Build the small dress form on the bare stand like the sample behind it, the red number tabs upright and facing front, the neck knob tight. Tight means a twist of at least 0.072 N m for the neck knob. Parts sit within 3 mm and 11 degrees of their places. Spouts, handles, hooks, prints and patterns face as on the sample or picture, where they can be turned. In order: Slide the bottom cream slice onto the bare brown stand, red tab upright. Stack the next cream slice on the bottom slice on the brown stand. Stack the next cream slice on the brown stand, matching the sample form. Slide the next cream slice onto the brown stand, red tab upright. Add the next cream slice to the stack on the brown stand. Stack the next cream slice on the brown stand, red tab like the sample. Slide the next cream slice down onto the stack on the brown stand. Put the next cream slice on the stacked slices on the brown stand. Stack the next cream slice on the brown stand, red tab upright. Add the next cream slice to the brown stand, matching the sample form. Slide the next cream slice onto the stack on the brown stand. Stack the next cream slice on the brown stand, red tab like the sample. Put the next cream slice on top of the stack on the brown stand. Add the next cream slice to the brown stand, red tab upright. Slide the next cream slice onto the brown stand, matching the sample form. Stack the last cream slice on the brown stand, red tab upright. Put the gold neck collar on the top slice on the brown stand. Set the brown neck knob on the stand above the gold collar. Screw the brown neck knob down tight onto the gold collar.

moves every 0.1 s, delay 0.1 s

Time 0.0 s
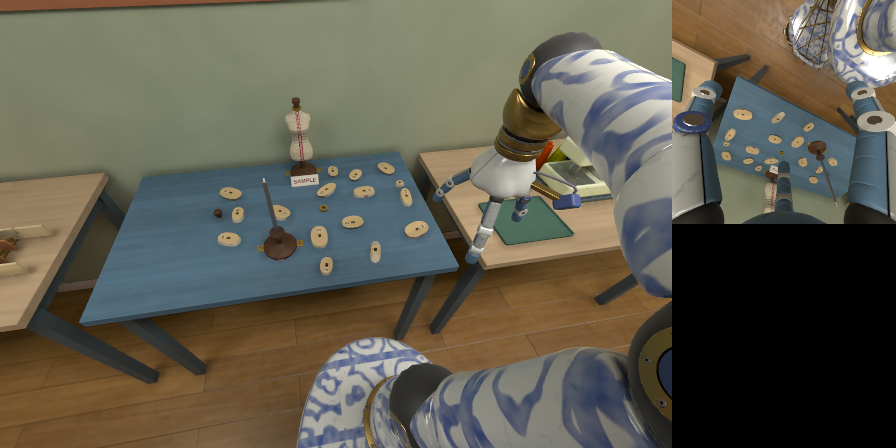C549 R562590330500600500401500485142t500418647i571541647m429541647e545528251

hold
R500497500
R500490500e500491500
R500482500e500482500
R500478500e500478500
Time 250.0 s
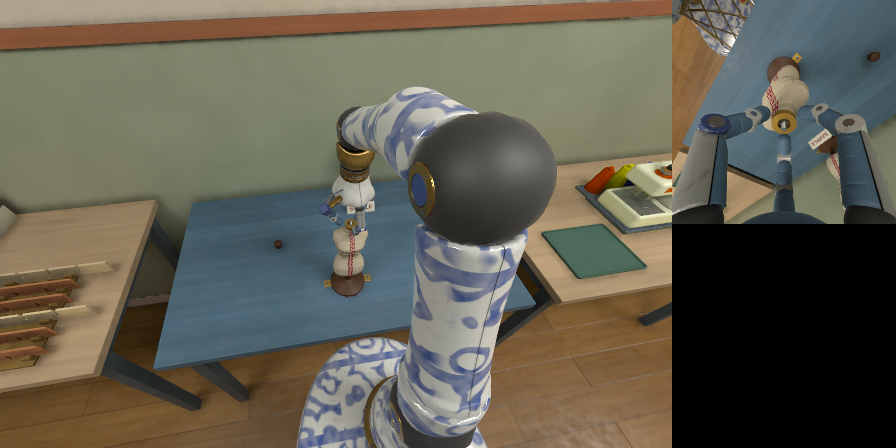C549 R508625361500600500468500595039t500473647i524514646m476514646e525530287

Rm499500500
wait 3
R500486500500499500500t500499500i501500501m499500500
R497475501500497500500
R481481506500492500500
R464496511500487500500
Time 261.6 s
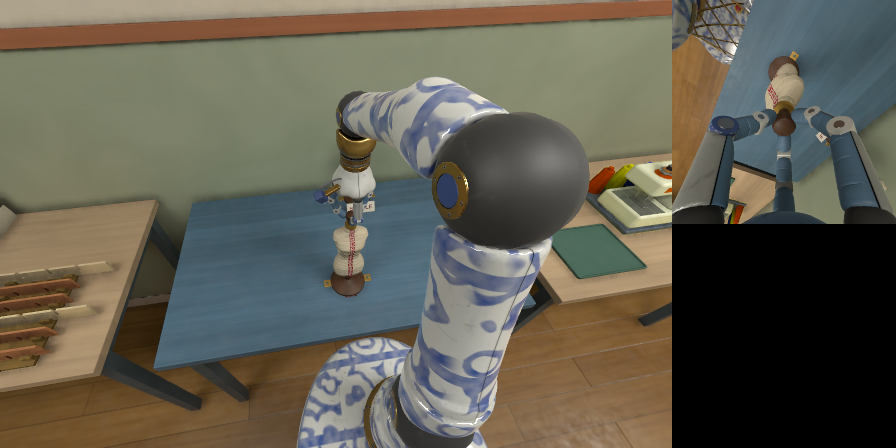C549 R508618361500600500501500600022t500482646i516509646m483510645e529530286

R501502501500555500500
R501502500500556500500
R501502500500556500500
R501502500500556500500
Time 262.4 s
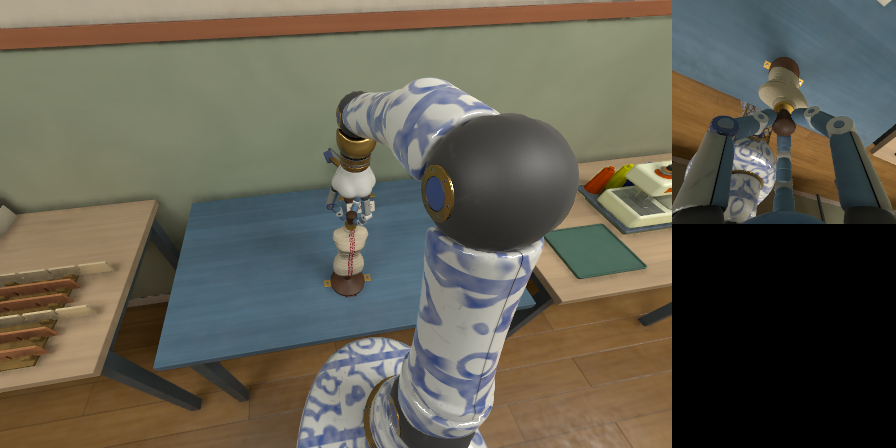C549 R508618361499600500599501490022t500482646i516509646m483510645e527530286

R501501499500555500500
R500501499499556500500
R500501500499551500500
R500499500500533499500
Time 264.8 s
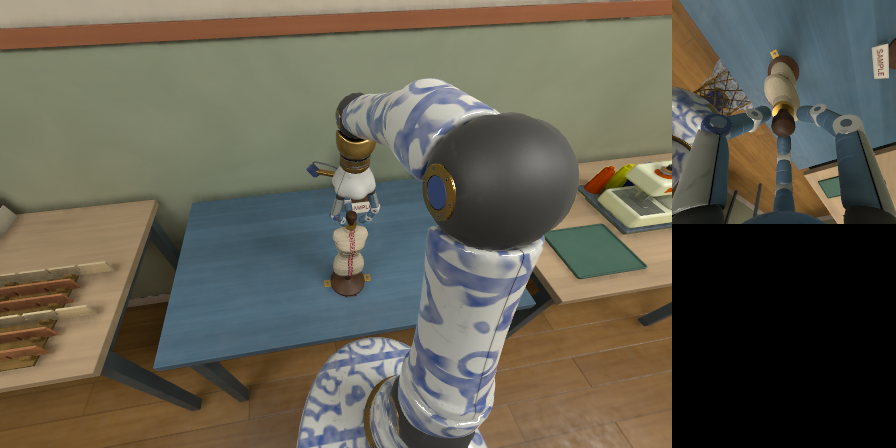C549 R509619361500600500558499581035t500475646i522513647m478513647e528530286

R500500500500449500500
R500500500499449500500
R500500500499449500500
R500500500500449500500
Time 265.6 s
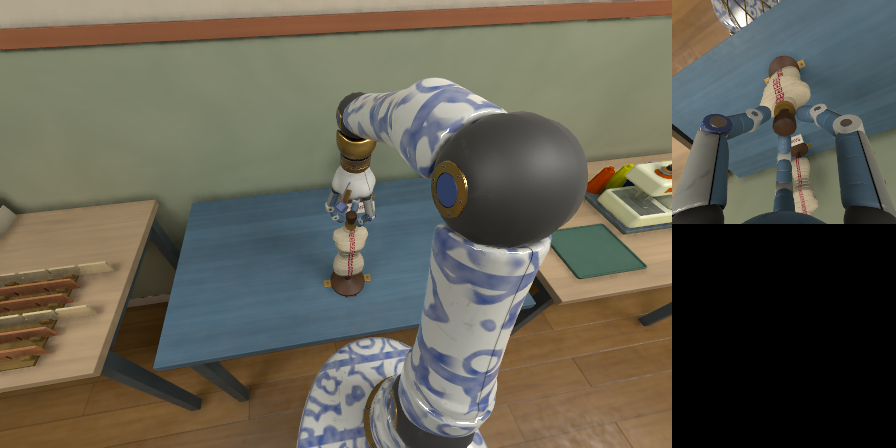C549 R509619361500600500420500559035t500475646i522513647m478513647e530530286

R500500500500449500500
R500500500500449500500e506500502
R500500500500449500500
R501499500500449500500
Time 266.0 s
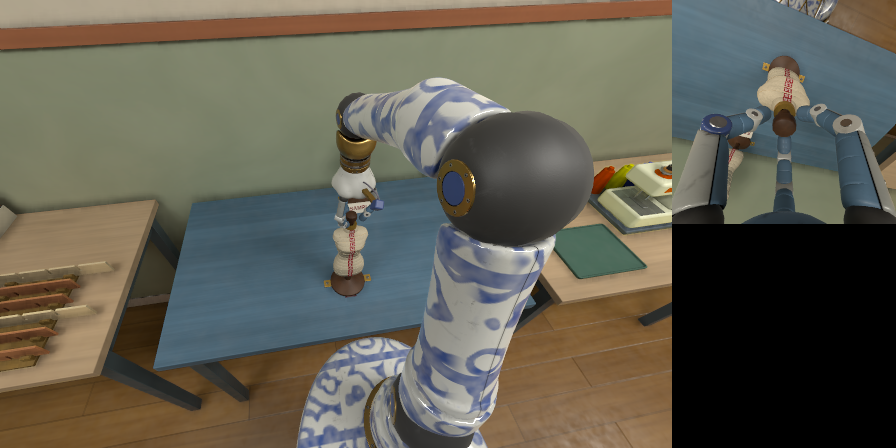C549 R509619361500600500401500486035t500475646i522513647m478513647e532530287

R500500500500449500500
R500500500500449500500
R500500500500448500500
R500500500500448500500
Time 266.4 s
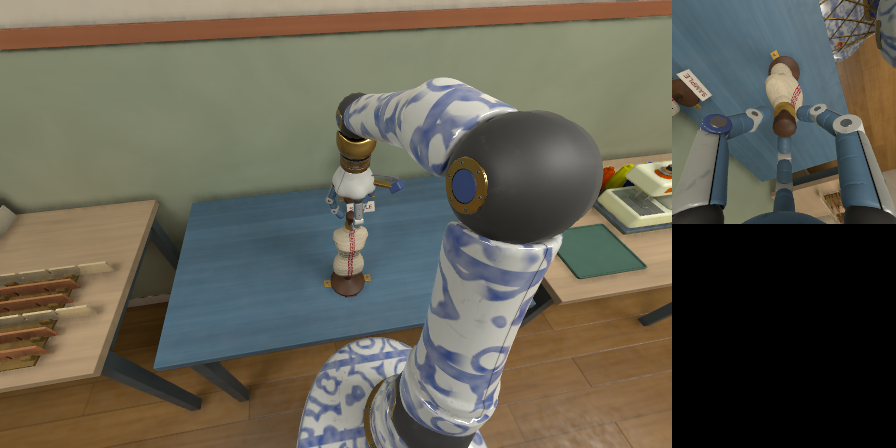C549 R509619361500600500440500420035t500475646i522513647m478513647e533530288

R500500500500449500500
R500499500500453500500
R500499500500470500500
R500500500
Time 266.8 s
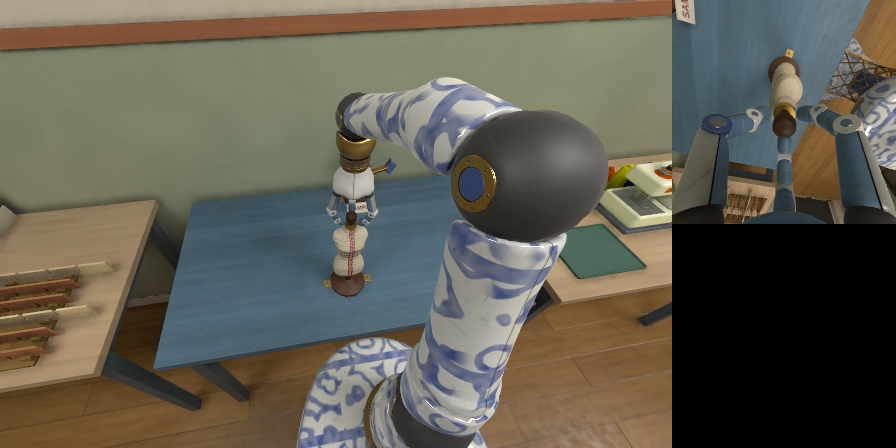C549 R509619361500600500507500400035t500475646i522513647m478513647e534530288

hold
R500500500501500501500
hold
R500499499500500500500
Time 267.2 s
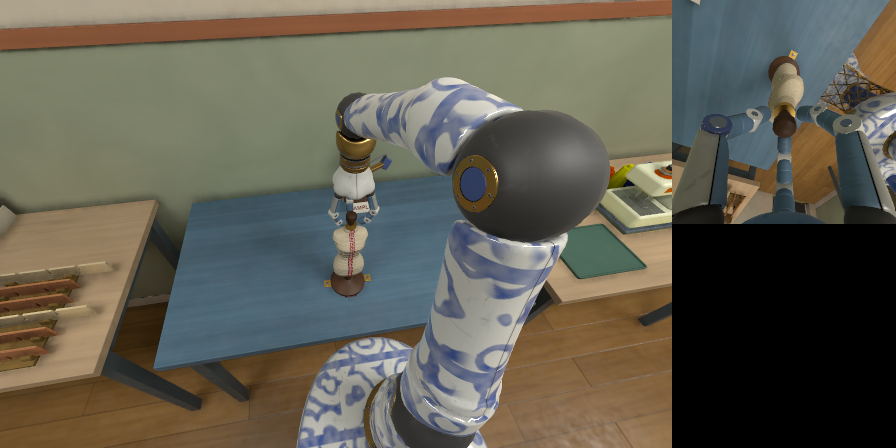C549 R509619361500600501511501401035t500475646i522513647m478513647e534530288

R500500500
Rt500502500i498499500m503498500
R500500500500501500500t500505500i496498500m505497500
R500500500500502500500m505497500
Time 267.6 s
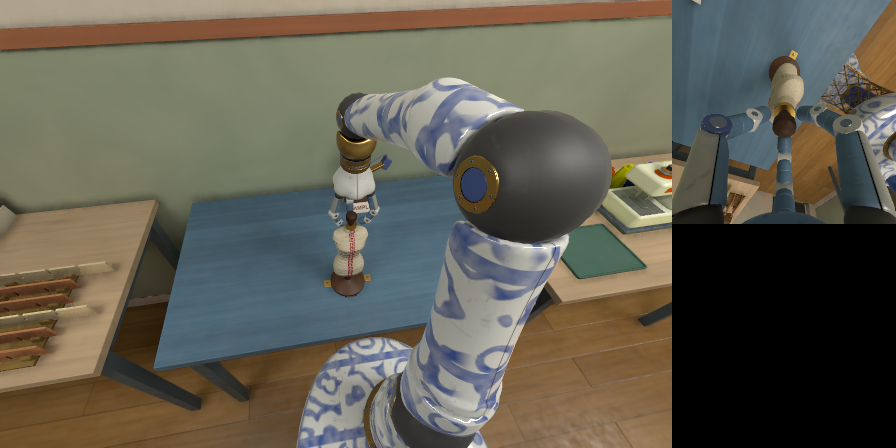C549 R509619361500600500511500401033t500475646i521512647m479513647e534530288

R500500500500505500500t500505500i496498500m504497500
R500499500500511500500t500502499i497498498m504497498
R500499500500527500500t500506497i491495495m510493494
R500500500500543500500t500510495i486492492m515491491
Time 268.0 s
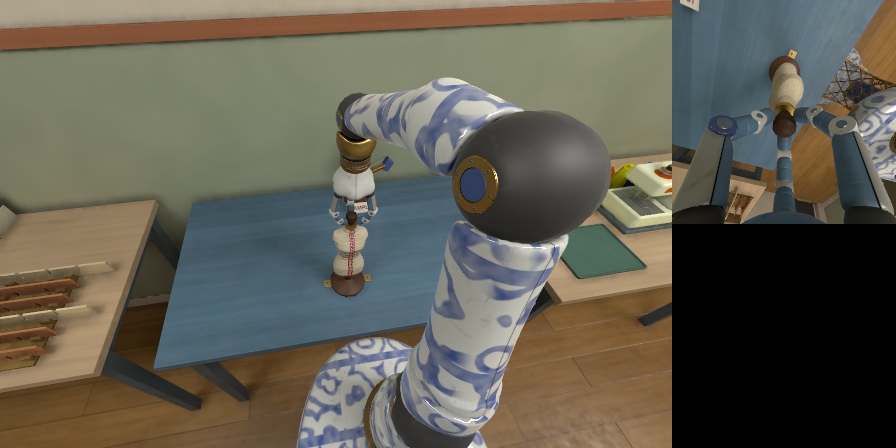C549 R508619361500600500496500400025t500480646i518510646m483511647e533530288

R501500500500550500500t500510495i486492492m515491491
R501499500500551500500t500512495i484491492m517490491
R501499500500552500500t500513494i482490490m518489489
R500499500500552500500t500514493i481490489m519488488
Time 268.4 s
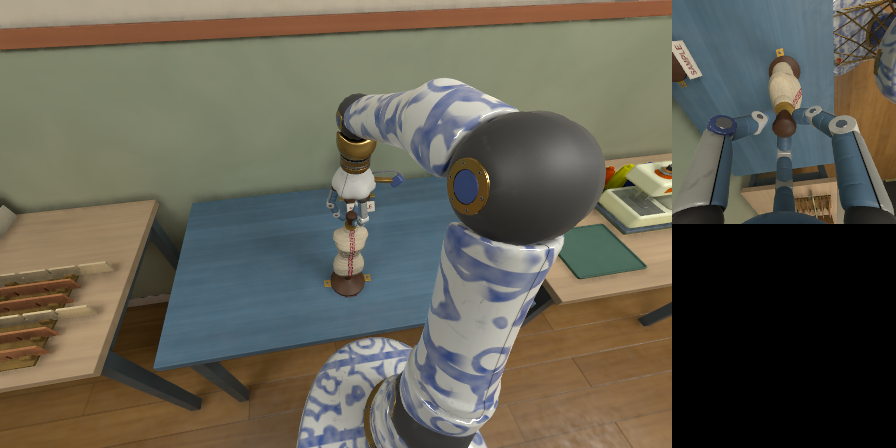C549 R509619361500600500429500429022t500481645i517509645m484510646e532530287

R500499500500551500500
R500499500500552500500
R500499500500551500500
R500499500500551501500
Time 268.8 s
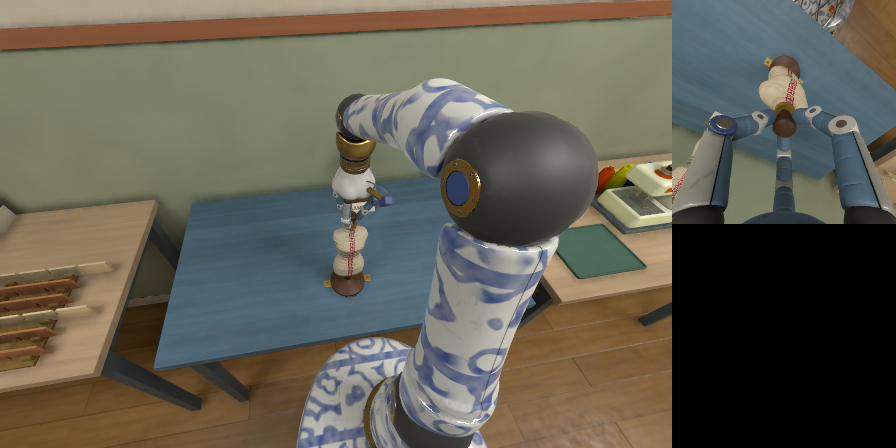C549 R509619361500600500400500500022t500482645i517509645m484510646e531530287

R500499500500551501500
R500499500500552500500
R500499500499552500500
R500499500500552500500
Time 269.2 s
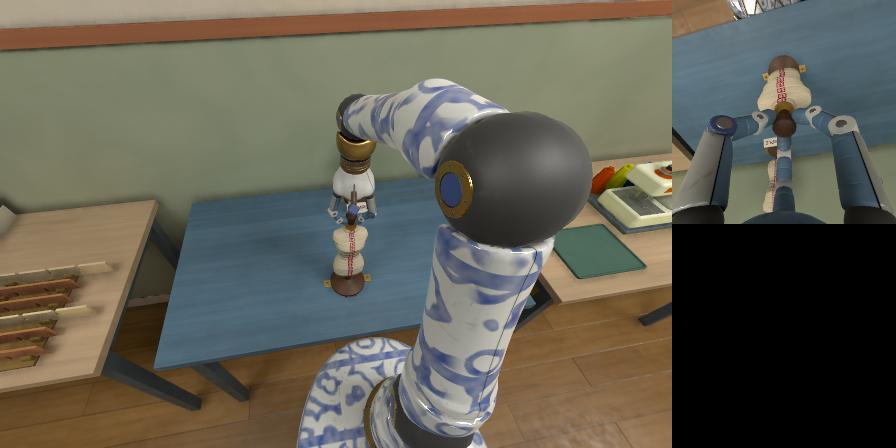C549 R509619360500600500429500570022t500482645i517509645m484510646e529530287

R500499501500551500500
R500498500500551500500
R500498500500551500500
R500499500500552500500
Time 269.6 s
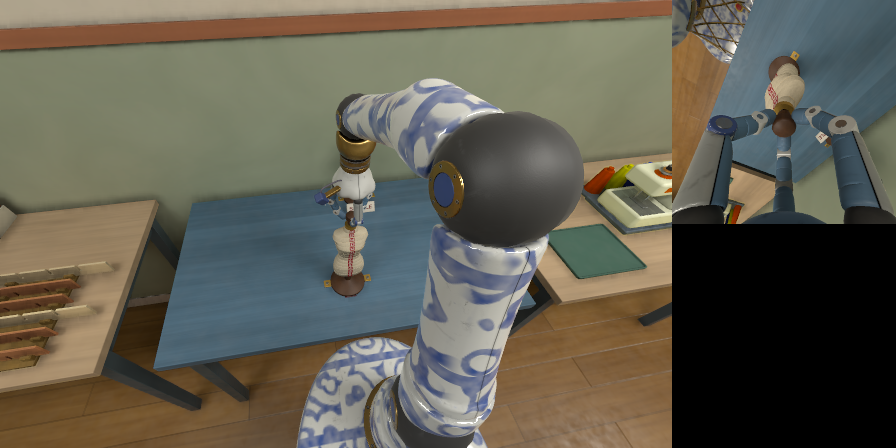C549 R509619360500600500499500600022t500481645i517509645m484509646e528530286

R500499500500551500500
R500498501500552500500
R500498501501552500500
R500499500501552500500
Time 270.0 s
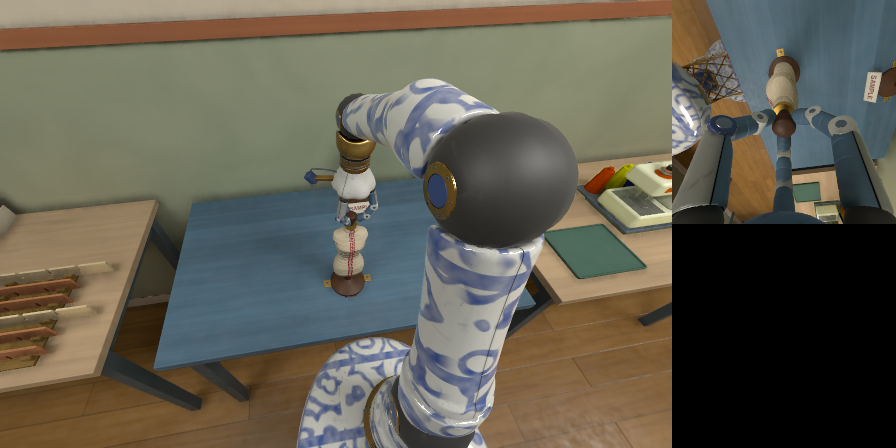C549 R509619361500600500569500572022t500481645i516509645m484509646e527530286

R500498500500552500500
R500498500500551500500
R500499500500551500500
R500498500500552500500
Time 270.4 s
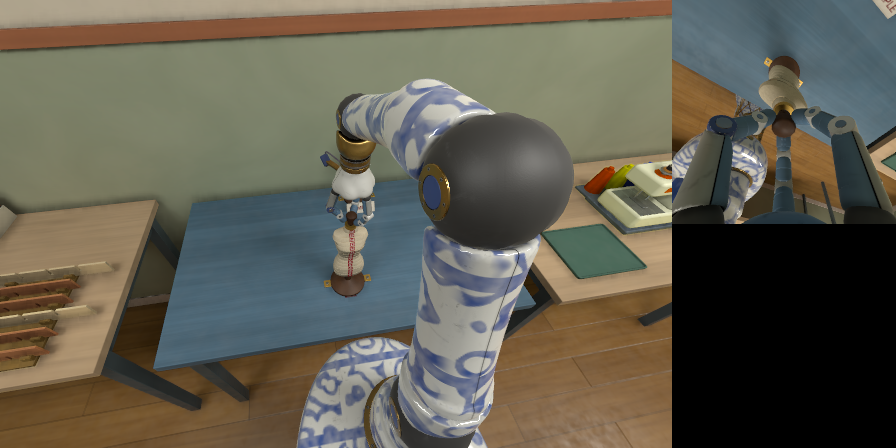C549 R508619360500600500600500503022t500481645i516509645m484509646e526530286

R500498501500552500500i482491490m520490489
R500498500500552500500
R501498500500551500500
R501498500500547499500
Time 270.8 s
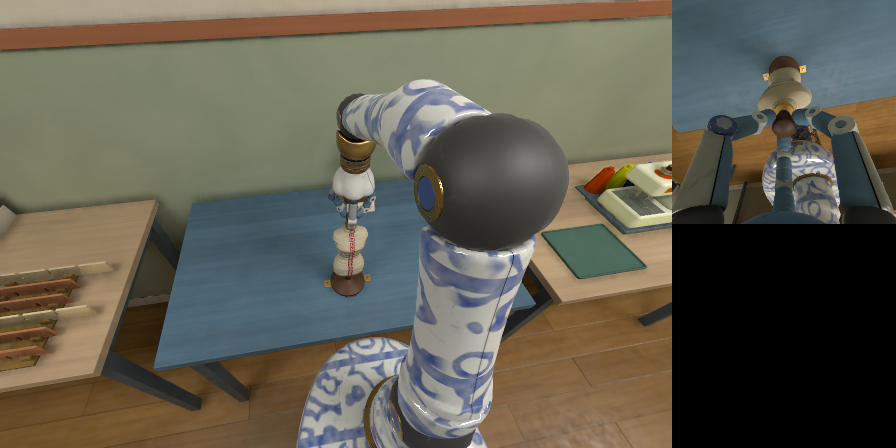C549 R508619360499600500573500431022t500481645i516509645m484510646e526530286

R500498500500530499500
R501498500500511500500
Rt500511495i485492492m517491491
Rt500510495i487493493m515492492
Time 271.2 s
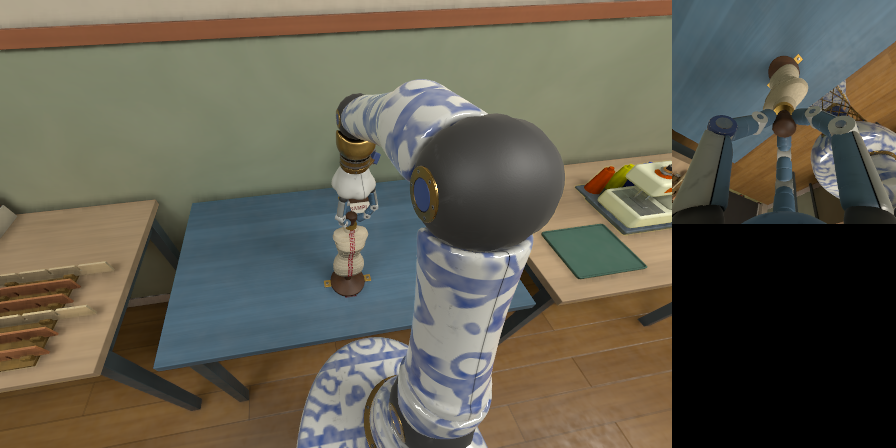C549 R509619360500600500543500410022t500481645i516509645m484510646e525530286

Rt500508496i489494495m512493494
R500499500500499500500t500503499i496498498m504498498
R500499500500497500500t500499500i501500500m500501500
R500499500500494500500t500499500i501501500m499501500
R500500500500489500500t500498500i501501500m499501500
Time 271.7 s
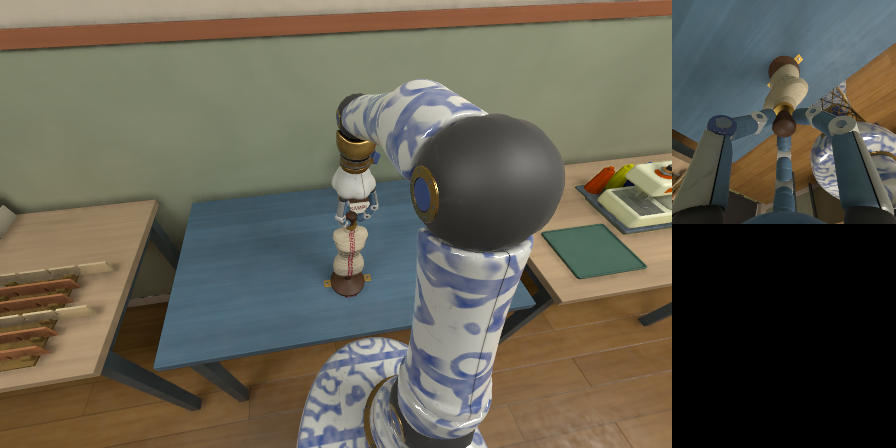C549 R508619361500600500546500411025t500480646i518510646m482510647e525530286

R500500500500474500500t500498500i502501500m498501500
R501500500500458500500
R500500500500450500500
R500500500500448500500t500498500i502501500m498501500
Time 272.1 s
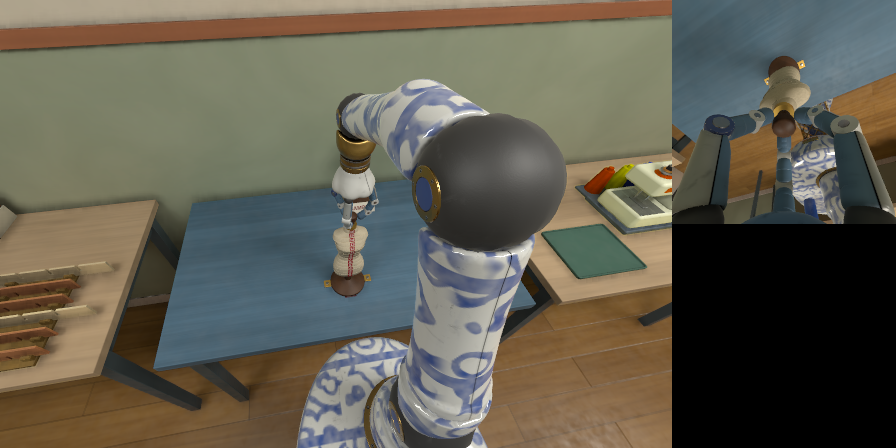C549 R509619361500600500581500442029t500478646i519511646m480511647e526530286

R500500500500448500500m498501500
R500500500500448500500t500498501
R500499499500449500500t500498501i501501501
R500499499500449500500
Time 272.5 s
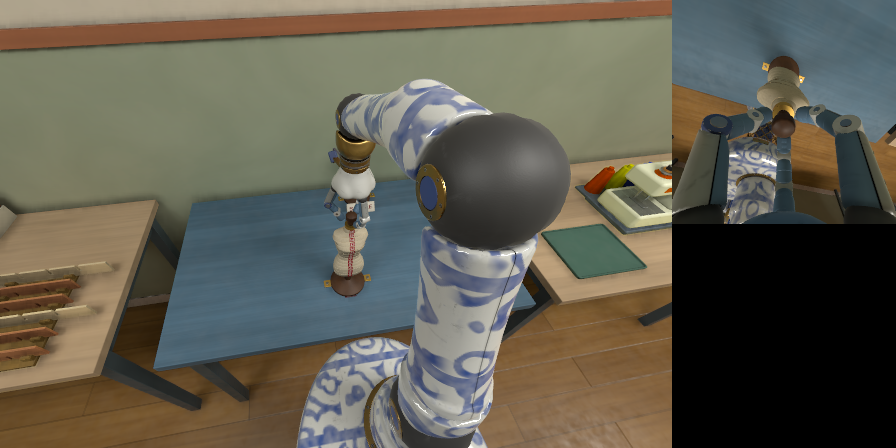C549 R508619361500600500599500516033t500476646i521512646m479512647e526530286

R500500500500448500500
R500500501500449500500
R500500500500448500500
R500500500500449500500e506501502
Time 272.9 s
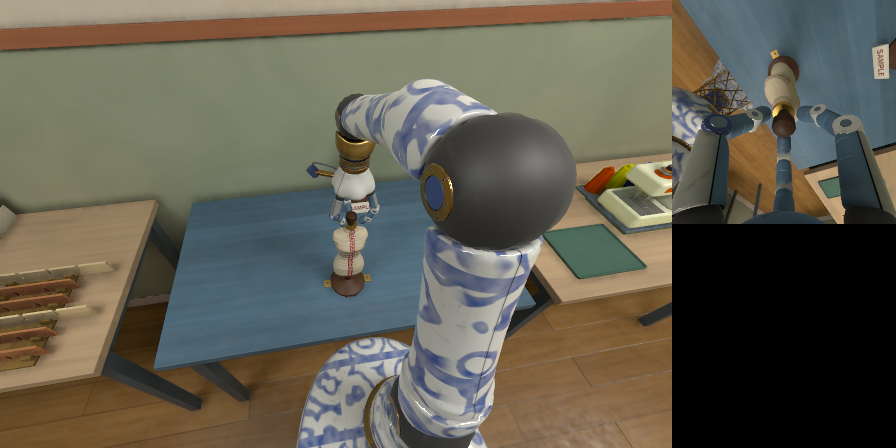C549 R508619361500600500559499581035t500475647i522513647m478513647e527530286

R501500500500449500500
R501500500499448500500
R499499500499448500500
R499499500500449500500
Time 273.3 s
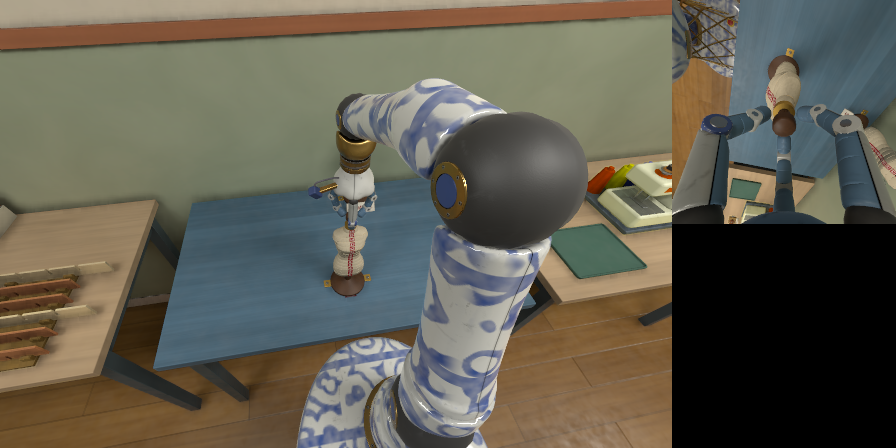C549 R509619361500600500484500599035t500475647i522513647m478513647e529530287

R500500500500449500500
R501500500500448500500
R500500500500448500500
R500500500500449500500
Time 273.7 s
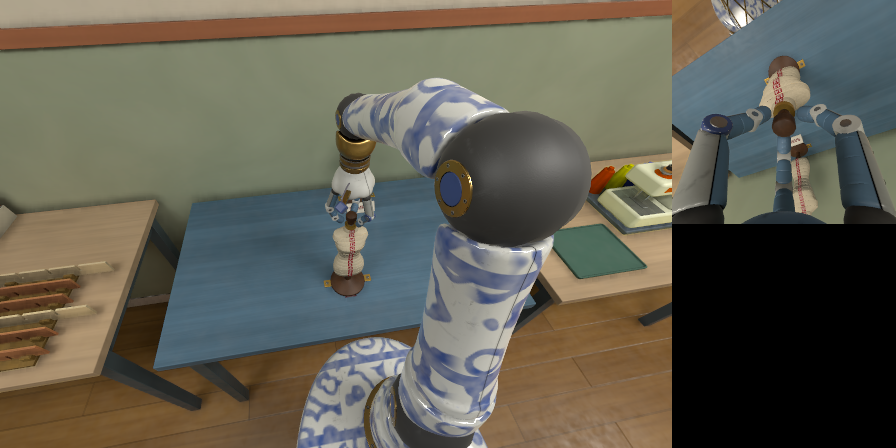C549 R509619361500600500420500559035t500475647i522513647m478513647e530530287

R500500500500448500500
R500500500500448500500
R500499500500448500500
R500499500500449500500
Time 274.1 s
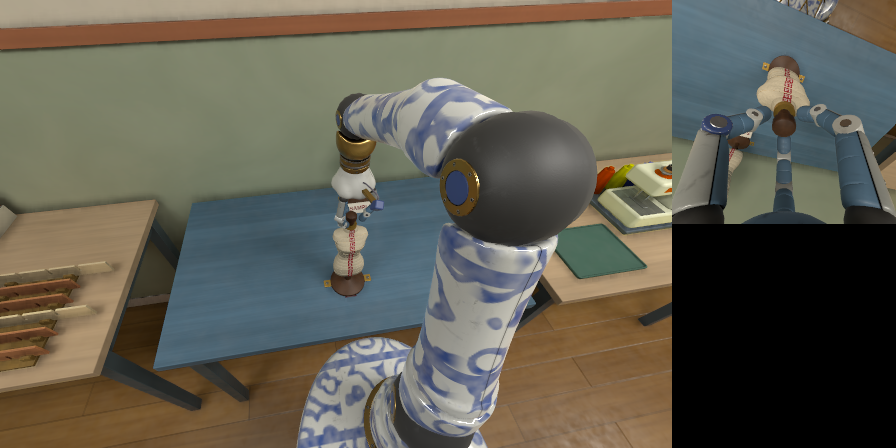C549 R508619361500600500401500486035t500475647i522513647m478513647e531530287

R500500500500449500500
R500500500500449500500
R501500500500449500500
R500500500500448500500
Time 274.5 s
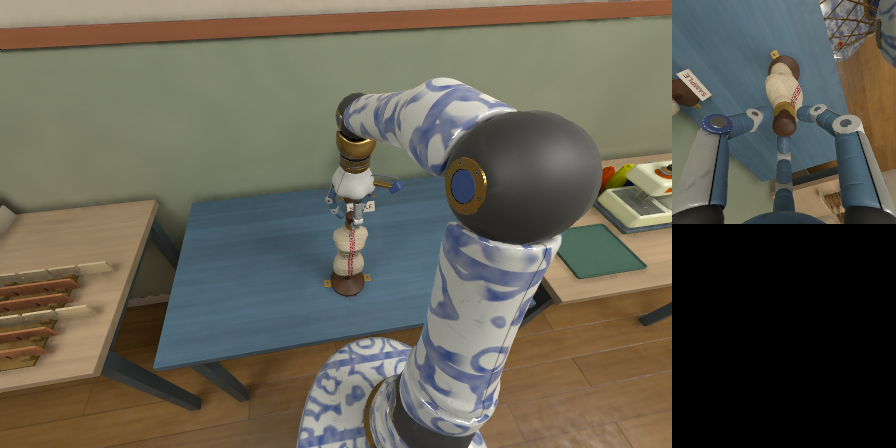C549 R508619361500600500440500420035t500475647i522513647m478513647e533530288

R500500500500448500500
R500500500500452500500
R500500499501470500500
hold
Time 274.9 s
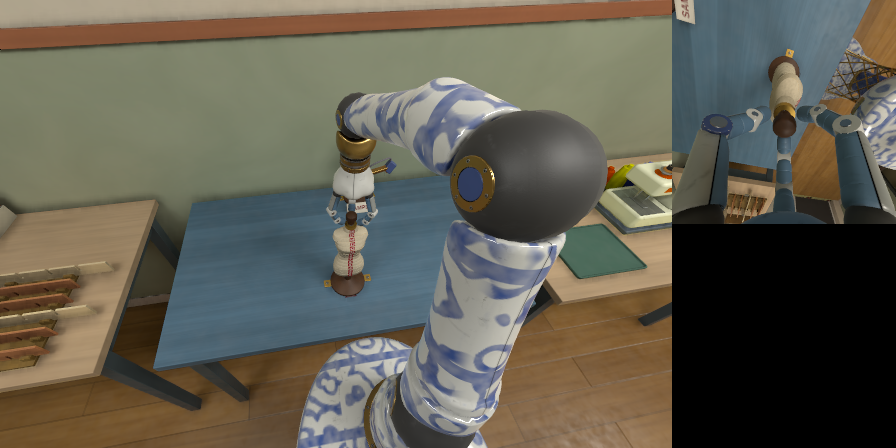C549 R508619361500600500507500400035t500475647i522513647m478513647e534530288

R500499500500499500500
hold
hold
R500500499500501500500t500503500i497498500m502499500
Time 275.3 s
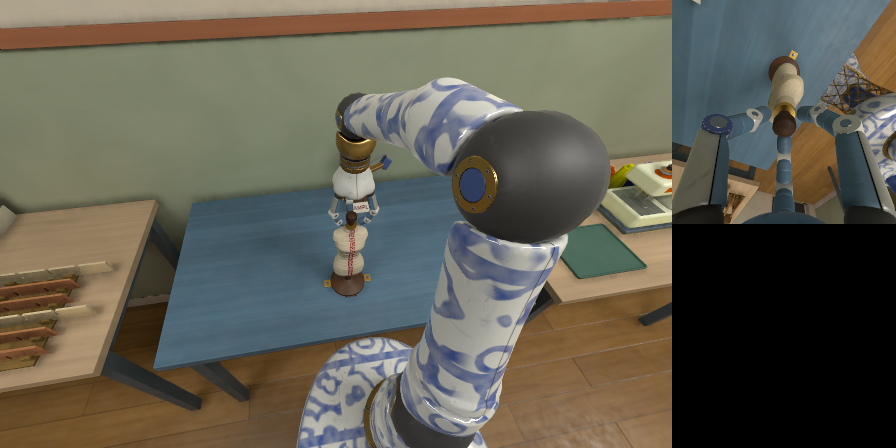C549 R508619361500600500511500401035t500475647i522513647m478513647e534530288

R500500500500502500500t500505500i495497500m504497500
R500500500500505500500t500505500
R500500500500511500500t500502500i498499500m502499500
R500499500500527500500t500504498i494496497m506497497
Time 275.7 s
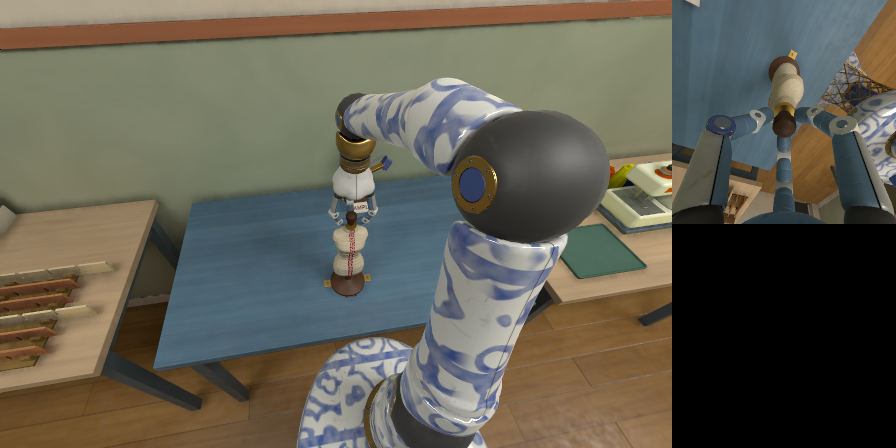C549 R508619360500600500505500400026t500479647i518511647m481510647e533530288

R500499500500543500500t500509496i487493493m512493494
R500500500500550500500t500513494i483490490m516491491
R500499500500551500500t500513494i482490490m517490491
R500499500500552500500t500514493i480489488m518489489
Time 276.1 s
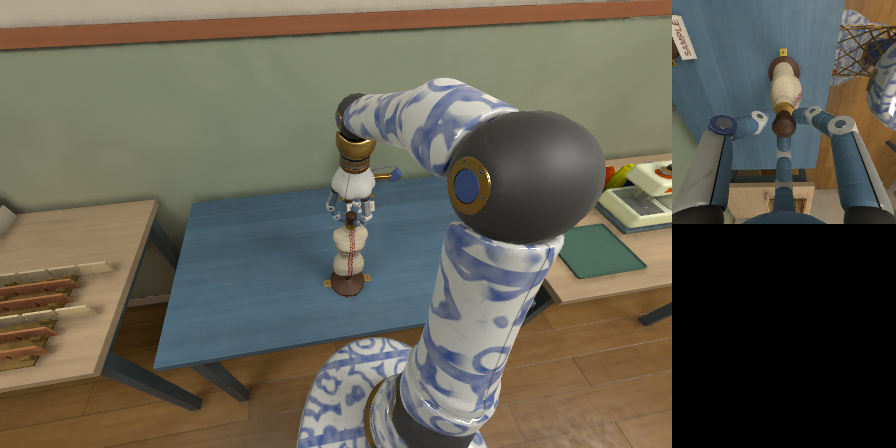C549 R508619360500600500444500417022t500481646i517509646m483510646e532530287

R500499500500552500500t500515493m519489489
R500499500500551500500
R500499500500551500500i480489488
R500499500500551500500
